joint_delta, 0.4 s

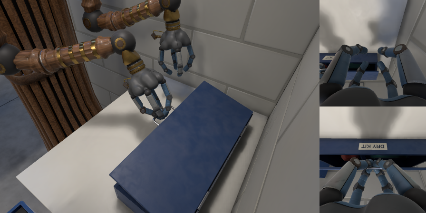R joints -4 -2 -31 107 -23 -76 -8, 600 7 144, 58 -3 -81, 61 68 41, 0, tips 0 -9 177, 7 3 177, 1 9 175, -8 -1 176. L joints 32 -8 -25 123 -1 -104 -55, 514 263 174, 21 -1 -98, -66 74 -15, 49, tips 0 34 179, 35 0 179, 0 -35 179, -35 0 179. Torso joints 601. Base. Camera 879 -431 667, -40 61 -68, 83 56 1

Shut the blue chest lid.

R502504505447532512506500t500518487i470497477m499475481r527501480 Lt500500500i500500500m500499500r500500500 B500500500
